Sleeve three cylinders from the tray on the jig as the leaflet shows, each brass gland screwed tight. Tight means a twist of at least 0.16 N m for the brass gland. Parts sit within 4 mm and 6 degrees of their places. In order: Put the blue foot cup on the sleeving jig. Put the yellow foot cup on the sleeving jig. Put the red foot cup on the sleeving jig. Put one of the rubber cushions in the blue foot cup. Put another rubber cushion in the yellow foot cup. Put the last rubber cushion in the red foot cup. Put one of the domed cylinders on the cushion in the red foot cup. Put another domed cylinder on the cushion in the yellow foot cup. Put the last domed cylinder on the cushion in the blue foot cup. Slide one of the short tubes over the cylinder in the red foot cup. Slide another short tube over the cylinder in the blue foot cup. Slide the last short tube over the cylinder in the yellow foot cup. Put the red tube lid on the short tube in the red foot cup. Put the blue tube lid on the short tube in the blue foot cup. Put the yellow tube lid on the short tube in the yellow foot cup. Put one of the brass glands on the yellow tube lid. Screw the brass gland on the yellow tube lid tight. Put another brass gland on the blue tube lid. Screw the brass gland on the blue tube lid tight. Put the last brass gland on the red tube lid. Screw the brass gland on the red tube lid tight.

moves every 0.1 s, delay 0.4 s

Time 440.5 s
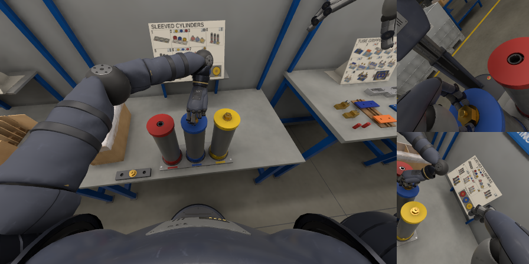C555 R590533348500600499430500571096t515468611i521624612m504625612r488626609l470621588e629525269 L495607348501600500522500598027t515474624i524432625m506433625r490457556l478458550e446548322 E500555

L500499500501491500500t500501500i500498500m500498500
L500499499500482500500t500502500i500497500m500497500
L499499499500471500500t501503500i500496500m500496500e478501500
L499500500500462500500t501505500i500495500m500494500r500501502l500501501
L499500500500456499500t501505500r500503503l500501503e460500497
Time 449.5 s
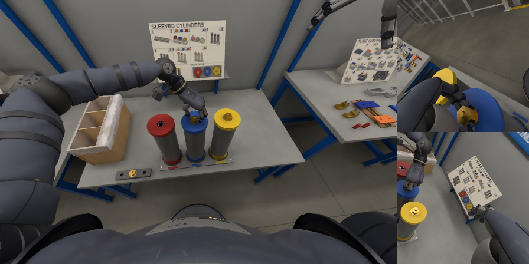C555 R590532348500600499430501571096t515468611i521624612m504625612r488626609l470621588e630525269 L496607348500600501411500545026t516473624i523433625m506432625r490457556l478458551e414552317 E500555

Lt495473490m500511496
hold
L500499499500501500500
Lt494473490i499513496
hold
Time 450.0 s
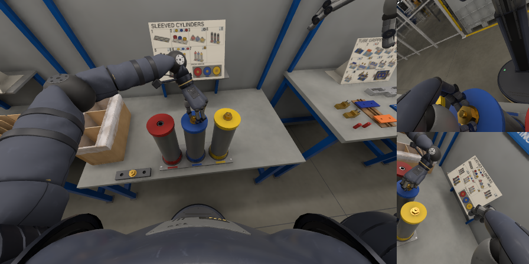C555 R590532348500600499430500571096t515468611i521624612m504625612r488626609l470621588e629525269 L495607347500600500433500574025t520473624i523433625m506433625r490457556l478458551e421552319 E500555

hold
Lt493473490
hold
hold
Lt495481494i499509498m500508497
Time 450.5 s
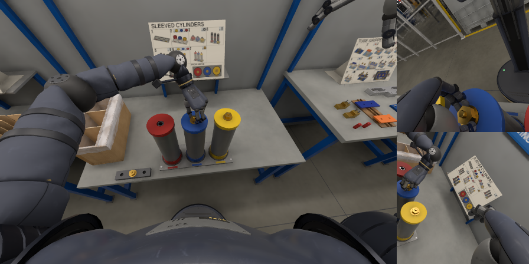C555 R590532348500600499430501571096t515468611i521624612m504625612r488626609l470621588e630525269 L496607347500600500433500574025t519473624i523433625m506433625r490457556l478458551e421552319 E500555

L500498500500499500500t498494498i500503499m500503499
L500498500500492500500t500501500i500499500m500499500
L500498500500485500500t500502500i500498500m500498500
L500499499500475500500t501502500i500496500m500497500
L500500499501466500500t501504500i500495500m500496500e470492489
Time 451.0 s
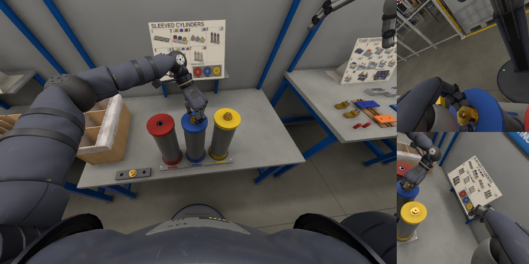C555 R590532348500600499430501571096t515468611i521624612m504625612r488626609l470621588e630525269 L495607348500600500432500573026t518474624i524432625m505432625r490457556l478458551e421552319 E500555

L499500499501461500500t499506500i500495500m501495500r500501502l500501501
L499499500500458500500t497506500m501496500r500502506l501502505
L500500500500459499500t497503500m501497500r500502504l500502504e479480489
L501499500500462499500t498500500r500503504l501502506
L500499499500470499500r500501505
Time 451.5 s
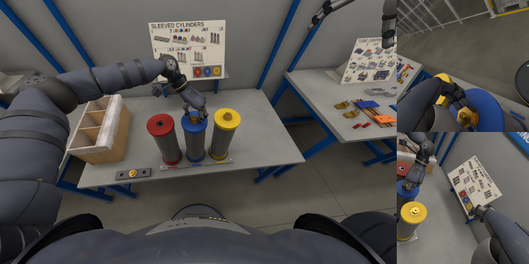C555 R590532348500600499430500571096t515468611i521624612m504625612r488626609l470621588e630525269 L496607348499600501404499529037t518480624i524427625m505428625r490457556l478458551e409550315 E500555

L500500499500479499500l501500504
L500500500500489500500l500500502
Lr500500502
Lr500500501
hold
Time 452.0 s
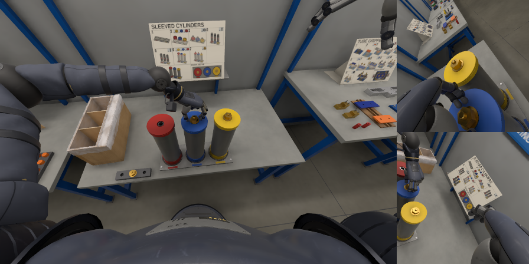C555 R590533348500600499430500571096t515468611i521624612m504625612r488626609l470621588e630525269 L496607348500600500405500467042t515482624i524425625m506425625r490460564l479461558e401539311 E500555

hold
hold
hold
L500501500
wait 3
L500500500500492500500t500492500i500507500m500508500e503490500
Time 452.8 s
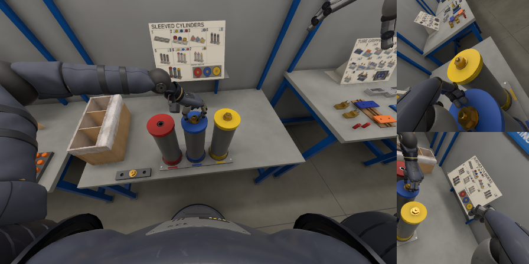C555 R590532348500600499430500571096t515468611i521624612m504625612r488626609l470621588e630525269 L496607348500600500406500465042t515482624i524425625m506425625r490460566l479461559e402539311 E500555

L501500500500484500500t500488500i500511500m500512500
L501499500500482500500t500488500i500511500m500512500
L501499499500483500500t500498499i500499500m500500499
L500500500500490500500t503486496i499501499m499504497r500499498l500500499
L500500500t505475492i498506498m499509495r500500497l501500497
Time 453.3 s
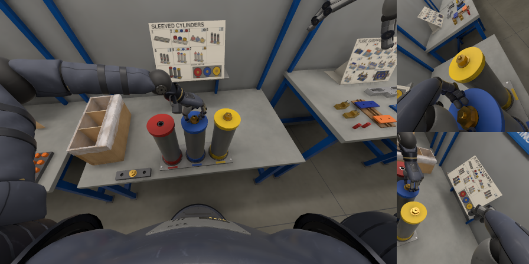C555 R590532348500600499430501571096t515468611i521624612m504625612r488626609l470621588e630525269 L496607348500600500410500457035t515478624i524429625m506429625r490460566l479461559e402537310 E500555

L500499500500499500500t505472491i498511497m499513495
L500499500t505472490i498514496m500516494r500500497
Lr500500497l501499498
Ll501499498
Lr500500497l500500498
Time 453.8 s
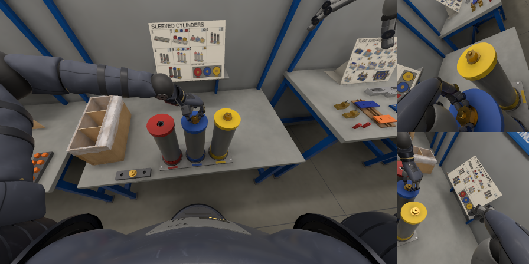C555 R590532348500600499430501571096t515468611i521624612m504625612r488626609l470621588e630525269 L496607348500600500420500440027t514473624i523432625m506431625r490460564l479461557e403534311 E500555

L500499500500501500500l500500498
L500499500501506500500
L500499500501512500500r500499498l500499498
L500499500500519500500
L500499499499524500500
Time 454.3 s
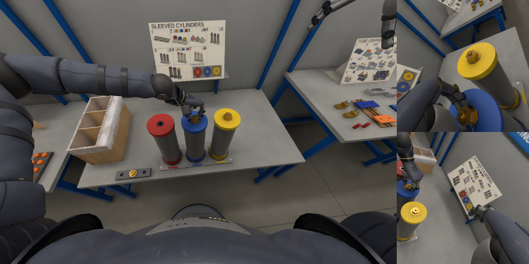C555 R590532348500600499430500571096t515468611i521624612m504625612r488626609l470621588e630525269 L496607348500600500420500440026t514473624i523433625m507432625r490460560l479460554e403534311 E500555

L501499499500522499500t499472490i499514496m499513495r499499499l500499499
L501499499500516499500
L501499498500509500500t493472490m500511496r499499499
hold
Lt491472490r500499499
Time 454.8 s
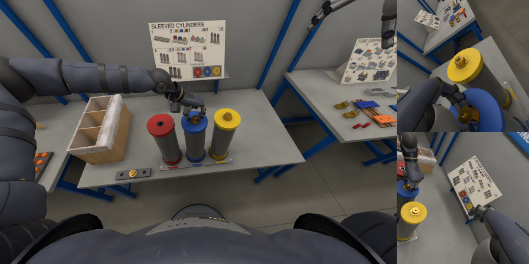C555 R590532348500600499430501571096t515468611i521624612m504625612r488626609l470621588e630525269 L496607348500600500405500468025t522473624i523432625m506434624r491459558l479460552e403537310 E500555

hold
Lt493479493i499511497m501508496
Lt498493498i499504499m500503499
L501499499500499500500t501501500i500499500m500499500r500501500
L501499499500492500500t501502500i500498500m500498500e500491499
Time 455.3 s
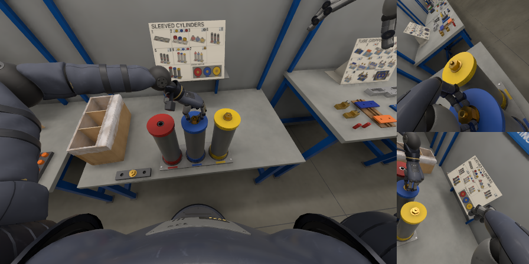C555 R590532348500600499430501571096t515468611i521624612m504625612r488626609l470621588e630525269 L496607348500600500402500478024t522473624i524433625m505434625r490458556l478459551e402540311 E500555

L500500499500485500500t500502500i500496500m500497500
L500500500500479500500t500503500i500495500m500496500
L500500500500474500500t497507500i500494500m501492500r500501502l500500503e501492499
L500500499500469500500t495505500i500496500m501494500r500501506l500501503e499512501
L499500500500463500500t494503500r500501505l501502506e501526504
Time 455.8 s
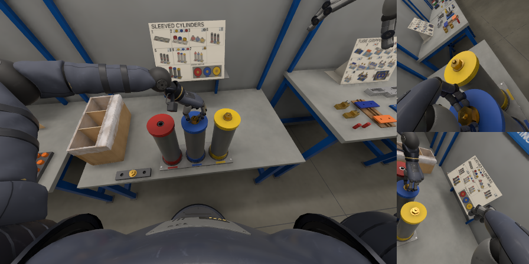C555 R590532348500600499430501571096t515468611i521624612m504625612r488626609l470621588e630525269 L496607348500600500405500469029t522476624i524431625m505432625r490459556l478459551e402539311 E500555

L499500502501460500500
L500500501501460500500r500500502l500500503
L501499500500464500500t499500500r500500502l500500502
L501500500500472500500r500500502l500500502
L500500500500482500500t499500500r500500502
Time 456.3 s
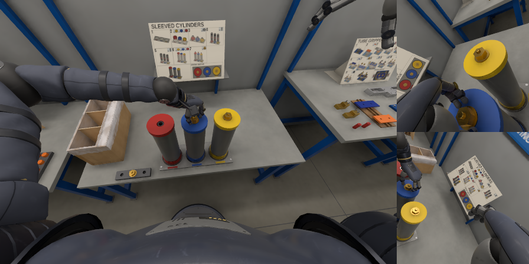C555 R590532348500600499430501571096t515468611i521624612m504625612r488626609l470621588e630525269 L496607348500600500443500418042t516482624i524425625m506425625r490460562l479461557e404542312 E500555

L499500500500492501500r500500502
L499500500500498501500r500500502
hold
L500500499
L500500499500498500500t500493500i500506500m501506500
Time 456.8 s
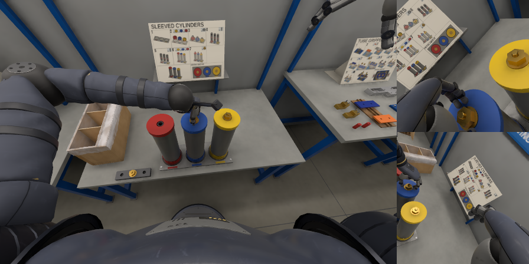C555 R590532348500600499430500571096t515468611i521624612m504625612r488626609l470621588e629525269 L496607348500600500484501401042t515482624i524425625m506425625r490460565l479461559e411544316 E500555

L500501500500494500500t500488500i500511500m501512500
L500501501500490500500t500488500i500511500m500512500
L500501501500489500500t500496499i499501500m500501499
L500501500500490500500t502485496i499503499m499504497r500500498l500500498
Lt504474491i498507497m499510495r500500497
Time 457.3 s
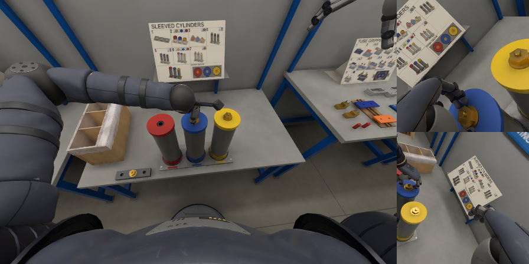C555 R590532348500600499430500571096t515468611i521624612m504625612r488626609l470621588e630525269 L496607348500600501489501401031t515476624i524430625m507430625r490460566l479461559e413544317 E500555

Lt505473490i498512496m499513494l501500497
Lt505472490i498514496m499516494r500500497
Lr500500497l501499498
Ll501500498
Lt506472490r500500497l500500498
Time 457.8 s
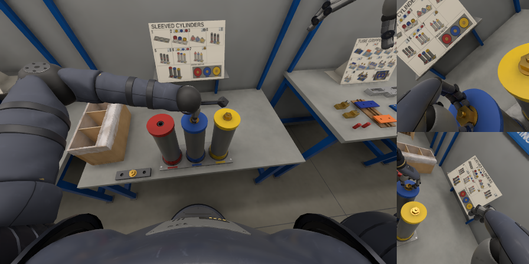C555 R590532348500600499430500571096t515468611i521624612m504625612r488626609l470621588e630525269 L496607348500600501502501400026t513473624i524432625m506431625r490460563l479461557e416545318 E500555

hold
L500500500500501500500r500499497l500500498
L500500500500506500500
L500500500500511500500e489495496
L499500500500517500500m500515495r500499498l500499498
L500500499500519500500
L500500500500516500500t501474491m501512496
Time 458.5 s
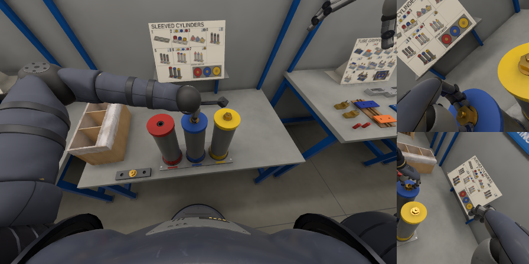C555 R590532348500600499430500571096t515468611i521624612m504625612r488626609l470621588e630525269 L496607348500600501500501400026t514473624i524433625m505431625r490460558l479460553e415545318 E500555

L500500500500511500500t498473491r499498499l500499499
L501500499500506500500t496472490i499515496
Lt494472490
hold
L501500500
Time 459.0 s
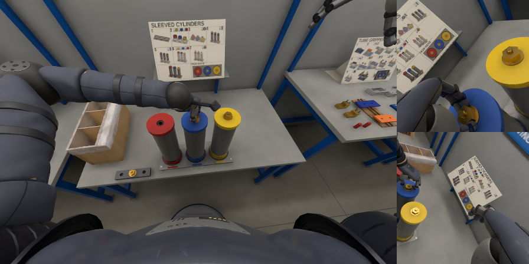C555 R590531348500600499430500571096t515468611i521624612m504625612r488626609l470621588e630524270 L496606348500600500471500404025t521473624i523432625m505434625r490459556l478459551e409542315 E500555

Lt495483495i498509497m500507497
Lt499497500i500501500m500501500
Lt500501500i500499500m500499500
Lt500502500i500497500m500497500
Lt500503500i500496500m500497500
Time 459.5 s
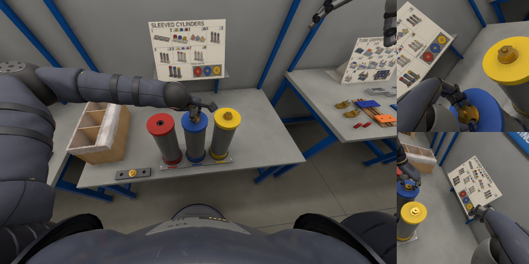C555 R590531348500600499430501571096t515468611i521624612m504625612r488626609l470621588e629524270 L496606348499600501468500405025t521473624i524433625m506434625r490457556l478458551e409542315 E500555

Lt499506500i500494500m500494500r500501501l500501501
Lt497508500i500493500m501491500r500501502l501503503
Lt496506500m501494500r500502506l500501504
Lt496503500r500501504l501501503
Lt497501500l501500506
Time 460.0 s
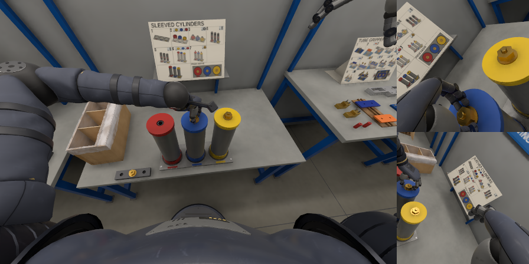C555 R590531348500600499430500571096t515468611i521624612m504625612r488626609l470621588e629524270 L496606348500600500468500405034t521478624i524428625m505429625r490457556l478459551e409542315 E500555

Lr500502503l501501504
Lr500502503l500500504
Lt499500500r500501503
Lr500500502
hold
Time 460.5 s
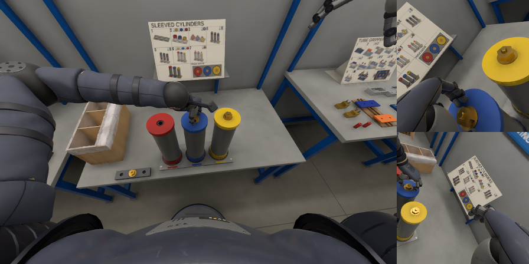C555 R590531348500600499430500571096t515468611i521624612m504625612r488626609l470621588e629524270 L496606348500600500468500405046t516483624i524422625m506423625r490460561l479461558e409543315 E500555

Lr500499501
Lr500499501
L500500500500496500500t500493500i500507500m500507500r500499501
L501499500500488500500t500488500i500512500m500512500
L501499500500482500500t500488500i500512500m500512500
L501500500500480500500t500498500i499502500m500501500
L500500500500483500500t501491498i499502499m500504498r500500499l501500499
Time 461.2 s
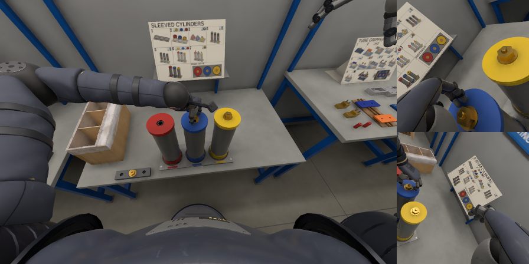C555 R590531348500600499430500571096t515468611i521624612m504625612r488626609l470621588e629524270 L496606348500600500470500405043t515482624i524424625m506424625r490460565l478461559e409543315 E500555

L500500500500491500500t504479493i498507497m499509495r500500497l501500497
Lt504474490i498512496m499513494
Lt503481494i499508498m499511496r500500497
Lt503479494i499509498m500512496r500500497l501500498
Lt503477492i499510497m500513495l501500498
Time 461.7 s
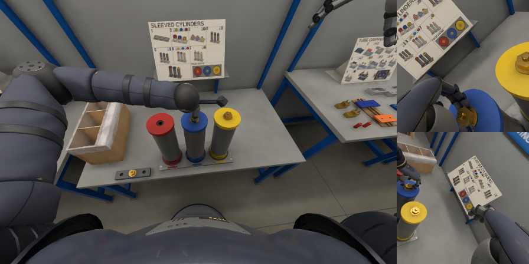C555 R590531348500600499430500571096t515468611i521624612m504625612r488626609l470621588e629524270 L496606348500600500499500400028t514475624i524433625m506430625r490460565l479461559e415544317 E500555

Lt504475491i499511497m500514495r500500497l500500498
Lt504472490i498513496m500517494r500500497l500500498
L499499500500502500500t503478494i498510498m500514496l500500498
L499499499500508500500r500499498l500499498e492495497
L500500499500516500500t502480494i499508498m499512496r500499498l500499498
L500500499500524500500
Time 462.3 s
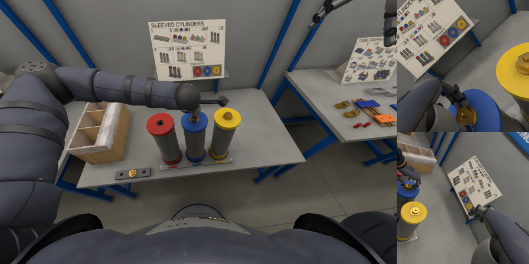C555 R590531348500600499430500571096t515468611i521624612m504625612r488626609l470621588e629524270 L496606348500600500499500400026t515473624i524434625m506431625r490460560l479461555e416544318 E500555

L500500499500526500500t499477493i499510497r499499499l500499499
L500500500500522500500t496474491i498512496m500513495
L500500500500515500500t494472490i498514496m500513495r500498499l500499499
L501499499500508499500t492473490
Lt491473490
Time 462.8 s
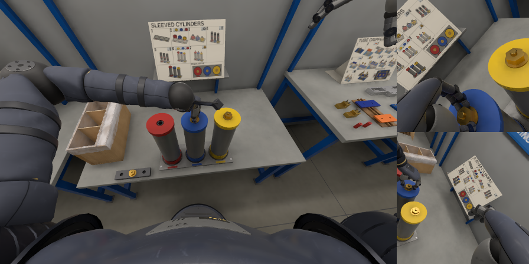C555 R590531348500600499430500571096t515468611i521624612m504625612r488626609l470621588e629524270 L496606348500600500471500404025t521474624i524434625m505433625r490459557l479459552e408543315 E500555

L501500500500501500500t490473490i499515495
hold
Lt495484495i499509497m501508497
Lt499497500i499501500m500501500
Lt501501500i499498500m500499500
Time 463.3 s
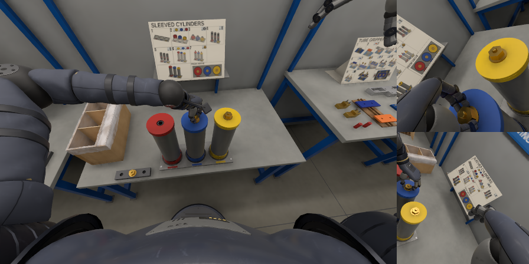C555 R590531348500600499430500571096t515468611i521624612m504625612r488626609l470621588e629524270 L496606348500600500454500411024t523473624i523433625m504434625r490457556l478458551e406543313 E500555

Lt500502500i500497500m500497500
Lt500503500i500496500m500497500
Lt499506500i500494500m500494500r500501502l500501501
Lt496508500i500492500m501492500r500503503
Lt494506500r500502506l500501504
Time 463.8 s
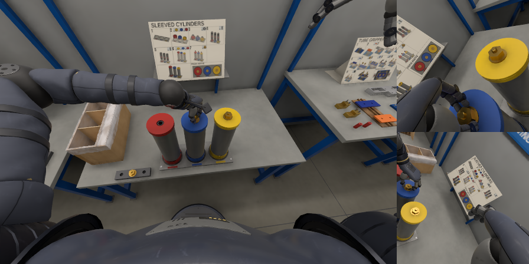C555 R590531348500600499430500571096t515468611i521624612m504625612r488626609l470621588e629524270 L496606348500600500454500411028t523475624i523432625m504432625r490457556l478458551e406543313 E500555

Lm502496500l501501503
Lt496502500r500500503l501501506
Lt498501500r500500502
Lr500500502l500501504
Lt499500500l500500502
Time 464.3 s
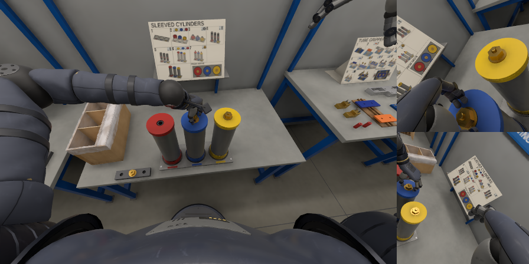C555 R590531348500600499430500571096t515468611i521624612m504625612r488626609l470621588e629524270 L496606348500600500454500411045t517483624i523423625m505423625r490460561l478460554e406543313 E500555

Lr500500502
Lr500500502
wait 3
L500498499
L500489499e500490499
L498478500500499500500
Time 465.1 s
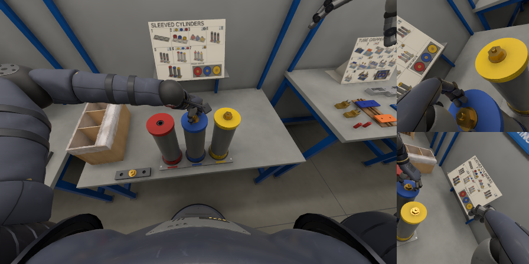C555 R590531348500600499430500571096t515468611i521624612m504625612r488626609l470621588e629524270 L496606348500600500454500411046t515484624i523423625m506423625r490460566l479461559e406543313 E500555

L491471501499496500500
L482468501499493500500
L466473502500488500500
L453480503500483500500e472488479
L446490502500483500500e469493475
L445498501500484500500e468500473
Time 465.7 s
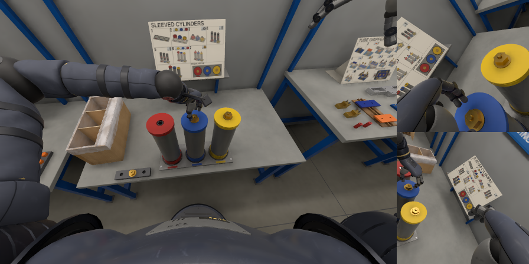C555 R590531348500600499430500571096t515468611i521624612m504625612r488626609l470621588e629524270 L493595348500600500457500409046t515484624i523423625m506423625r490460566l479461559e402536310 E500555

L446506499500486500500
L447512497500489501500
L448518495499491501500
L450522495499491500500
L452525494500492500500e476513465
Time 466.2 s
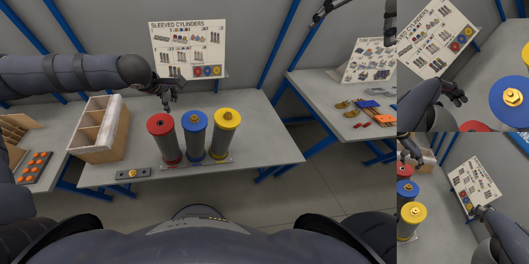C555 R590531348500600499430500571096t515468611i521624612m504625612r488626609l470621588e629524270 L467589349501600501486501401046t515484624i523423625m506423625r490460566l479461559e384535296 E500555

L453527492500493501500e478512464
L456530489500493501500e481514465
L458533487500492500500
L462535484500491500500
L466537481500490500500
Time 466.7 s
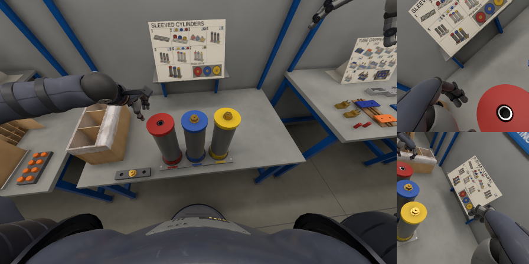C555 R590531348500600499430501571096t515468611i521624612m504625612r488626609l470621588e629524270 L439600346500600500503500400046t515484624i523423625m506423625r490460566l479461559e370543277 E500555

L470540478500489500500
L474542475500489501500
L480543473500489500500
L484543472500489500500
L486545473500489500500
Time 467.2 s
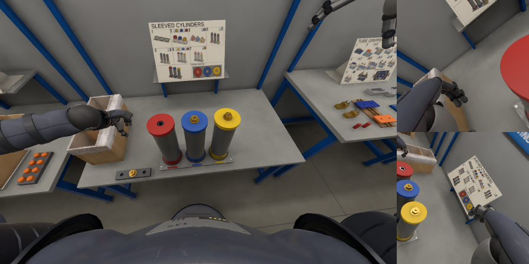C555 R590532348500600499430501571096t515468611i521624612m504625612r488626609l470621588e630525269 L419619339500600500518500402046t515484624i523423625m506423625r490460566l479461559e364550262 E500555

L487546474500488500500
L488548477500489500500e504513513
L490550480500490500500e506516519
L494549488500490501500e509521525
L497549493500491501500e514525530
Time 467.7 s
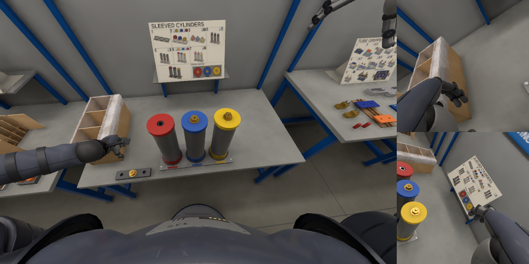C555 R590532348500600499430500571096t515468611i521624612m504625612r488626609l470621588e630525270 L407645323500600500541500409046t515484624i523423625m506423625r490460566l479461559e363556257 E500555

L499542498500493500500
L500532500500495500500
L501517500
hold
hold
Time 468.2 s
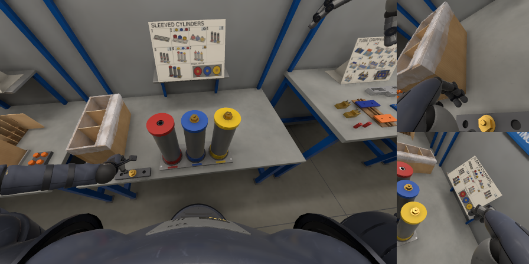C555 R590531348500600499430500571096t515468611i521624612m504625612r488626609l470621588e629524270 L403672315500600500557500418046t515484624i523423625m506423625r490460566l479461559e369567269 E500555

hold
L499508500500498500500t500502500i500498500m500498500
L499516501500496500500
L500517501500497500500
L500515500e505513500
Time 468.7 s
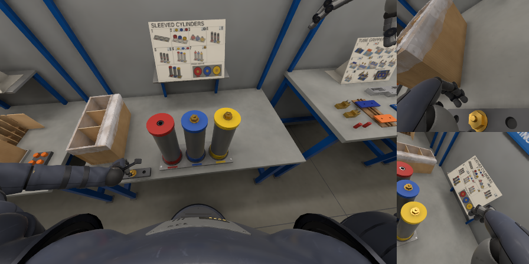C555 R590531348500600499430500571096t515468611i521624612m504625612r488626609l470621588e629525270 L403678315500600500559500419046t515484624i523423625m506423625r490460566l479461559e370570272 E500555

L500513500
L500511499
L500506500
hold
hold
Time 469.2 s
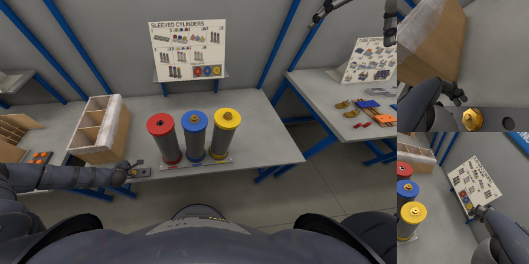C555 R590531348500600499430501571096t515468611i521624612m504625612r488626609l470621588e629525269 L403686315500600500563500422050t515485624i523421625m506421625r490460566l479461559e373576273 E500555

hold
Lt500495500i500504500m500504500
Li500505500m500505500
Lt500495500m500505500
Lt500496500i500505500m500505500
Lt500496500i500504500m500505500
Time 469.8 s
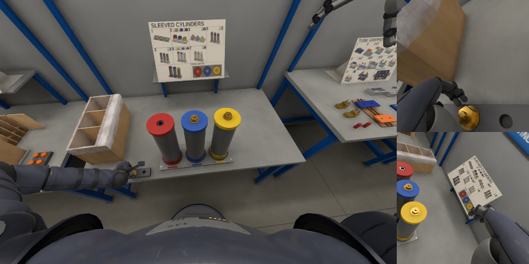C555 R590531348500600499430500571096t515468611i521624612m504625612r488626609l470621588e629525270 L403689315500600500562500422050t515485624i523421625m506421625r490460566l479461559e374578274 E500555

Lt500496500i500504500m500505500
Lt500496500i500504500m500505500
Lt500495500i500504500m500505500
Lt500501500i500504500m500505500
Lt500501500i500505500m500500499
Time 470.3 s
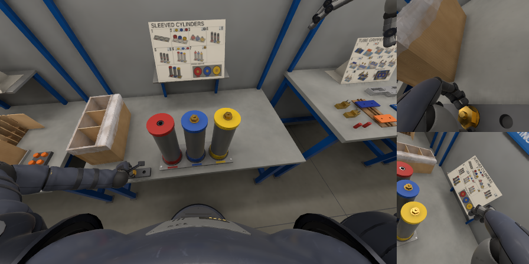C555 R590531348500600499430500571096t515468611i521624612m504625612r488626609l470621588e629525270 L403689315500600500562500422035t515478624i523428625m506429625r490460566l479461559e374578274 E500555

Lt500493499i500502500m500503499
Lt501483496i500504499m500505498r500500498l500500498
L500498500t501481495i499504498m500507497r500500497
L500490500i499506498l501500497
L500480500t501484496i499508498m499509497r500500497
L500469500r500500497l501499498
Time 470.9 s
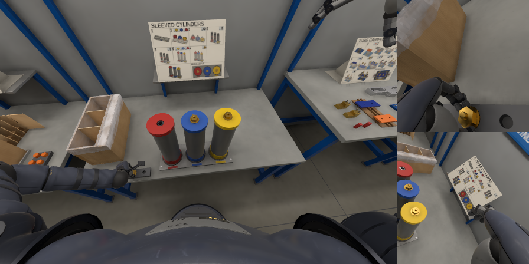C555 R590531348500600499430501571096t515468611i521624612m504625612r488626609l470621588e629525270 L403689315500600500562500422030t515478625i524433626m506433625r490460566l479461559e374577274 E500555

L500459500t501483496i499509498m500510497l500500498
L502453502t502481495i499510497m500511496r499500497l500500498
L504450504500499500500t502479494i499511497m500512496l500500498e489475486
L508450508500498500500t502478494r500499497l500499498e491478489
L511451511500497500500i498510497r500499498l500499498e495483494
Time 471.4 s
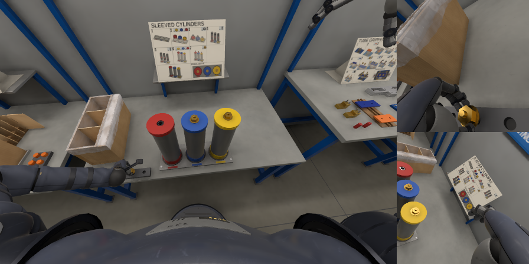C555 R590531348500600499430501571096t515468611i521624612m504625612r488626609l470621588e630525269 L403680315500600500562500422027t515474624i524432625m506433625r491460561l479460556e371573270 E500555

L513452514500495500500l500499498
L514452516500495500500
L516453516499495500500r500499499l500499499
L518454516499495500500
L520455516500497500500
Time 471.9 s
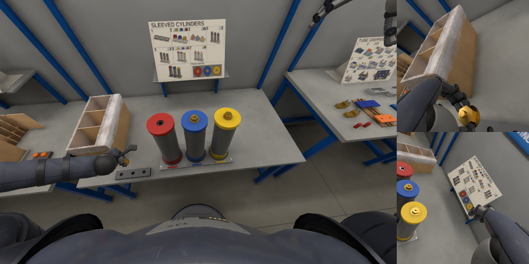C555 R590531348500600499430501571096t515468611i521624612m504625612r488626609l470621588e629524270 L407650319500600500566501424026t515475624i524433625m506434625r490459557l478459552e365559264 E500555

L521455515500498500500r499498499e507489521
L523455513500500500500e509487523
L524455512e509486523
L525456511500502500500e511485524
L527456510500504500500e514484524
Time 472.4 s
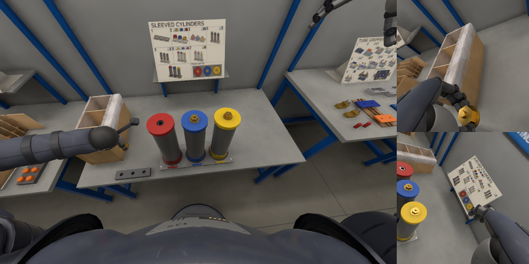C555 R590531348500600499430501571096t515468611i521624612m504625612r488626609l470621588e629524270 L415627327500600500571500430026t515475624i524433625m506434625r490458556l478458551e367555269 E500555

L529457509500505500500e514483524
L530459509500505500500e517481525
L531460509499506500500e520479525
L534463510499507500500e523470524
L538478512500507500500e527467524
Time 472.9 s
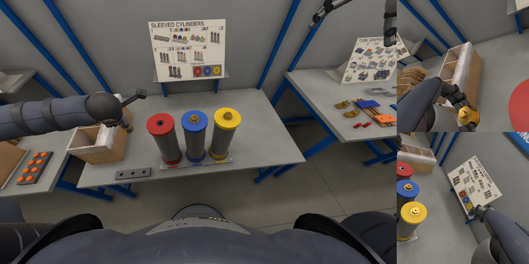C555 R590531348500600499430500571096t515468611i521624612m504625612r488626609l470621588e629525269 L429602333500600500569500428026t515475624i524433625m506434625r489457556l478458551e373548282 E500555

L538496513501505500500e529479525
L531518513500503499500e525500523
L521534511500502499500e519515519
L510536506e511517512
L504529502
